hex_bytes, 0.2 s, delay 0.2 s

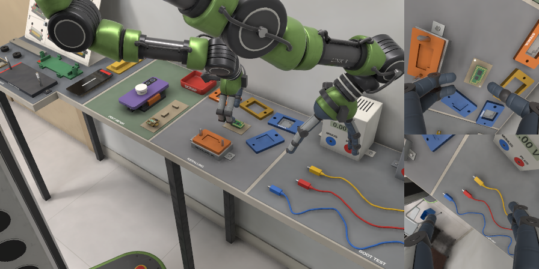R 229 674 727, -13 99 -5, 98 14 11, 126, tips 0 -75 146, 12 74 147, -12 74 147. L 34 750 967, -1 100 -1, 39 1 92, 50, tips 0 34 131, 12 -33 132, -12 -33 132. Base. Camera 807, -4 65 76, 100 7 0

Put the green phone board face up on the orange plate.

8008008008008008000008008008008008008008008008007F481C8497FC8048279A8800800800800800800800800800800800800
